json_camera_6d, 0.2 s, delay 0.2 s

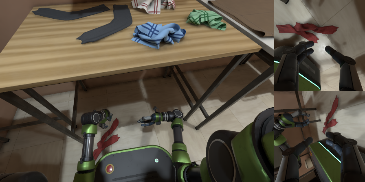R 30 215 803, -88 35 33, 47 47 75, 34, tips 0 -26 145, 12 25 147, -12 25 147. L -209 227 843, 0 58 82, 52 -70 50, 30, tips 0 24 146, 12 -22 146, -12 -23 147. Base. Head -9 54. Camera 1042, 0 -58 -81
{"right": {"position": [0.030, 0.215, 0.803], "rotation": [-0.107, -0.812, 0.574, 0.468, 0.468, 0.749], "gripper": 0.034, "thumb": [0.000, -0.026, 0.145], "index": [0.012, 0.025, 0.147], "middle": [-0.012, 0.025, 0.147]}, "left": {"position": [-0.209, 0.227, 0.843], "rotation": [-0.856, -0.423, 0.297, 0.517, -0.698, 0.496], "gripper": 0.030, "thumb": [0.000, 0.024, 0.146], "index": [0.012, -0.022, 0.146], "middle": [-0.012, -0.023, 0.147]}, "base": [0.000, 0.000, 0.000], "head": [-0.152, 0.951]}

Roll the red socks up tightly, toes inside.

{"right": {"position": [0.030, 0.215, 0.803], "rotation": [-0.107, -0.813, 0.573, 0.468, 0.467, 0.750], "gripper": 0.034, "thumb": [0.000, -0.026, 0.145], "index": [0.012, 0.025, 0.147], "middle": [-0.012, 0.025, 0.147]}, "left": {"position": [-0.204, 0.232, 0.899], "rotation": [-0.889, -0.374, 0.264, 0.458, -0.723, 0.517], "gripper": 0.029, "thumb": [0.000, 0.024, 0.145], "index": [0.012, -0.022, 0.146], "middle": [-0.012, -0.023, 0.146]}, "base": [0.000, 0.000, 0.000], "head": [-0.152, 0.949]}
